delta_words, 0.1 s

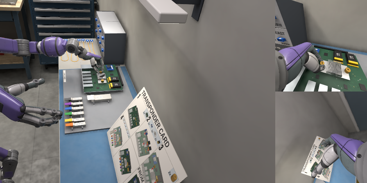R -195 401 453, 72 27 65, 57 30 -76, 96, tips 15 -12 123, 21 106 124, 4 106 125, -13 107 122. L -147 764 1149, 42 80 -43, -72 0 -69, 1, tips 15 -35 123, 16 -59 125, 6 -44 72, -10 -40 63. Base. Camera 815, 7 61 79, 99 -11 0

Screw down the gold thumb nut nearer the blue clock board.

R right 0 L away 1 cw 12 close 1t503473488i505528486m500500498r500500497 B500500500
